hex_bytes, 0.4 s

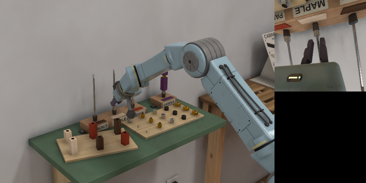R -79 633 1399, -43 74 52, -76 0 -64, 18. Base. Camera 1598, 0 39 92, 100 -1 0

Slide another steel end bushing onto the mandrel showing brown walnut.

8DF78A61D70E8196EFBF3800800800
